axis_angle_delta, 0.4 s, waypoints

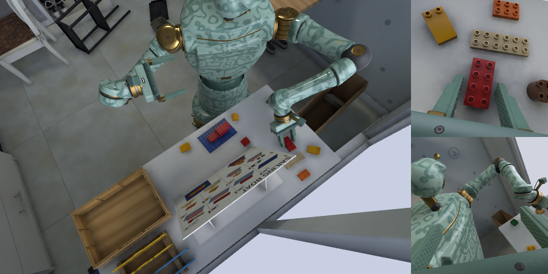R 428 -209 355, -26 96 -11, 94 22 -27, 110. L 595 205 20, 54 23 -81, 37 -93 -1, 46. Base. Camera 898 -127 942, -38 -2 -93, 11 99 -7

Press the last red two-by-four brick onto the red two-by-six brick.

right position: 0.0 0.0 0.0; rotation: -0.13 -0.82 -0.56 0.1
left position: 0.1 0.0 0.0; gripper: 0.0
base: 0.0 0.0 0.0
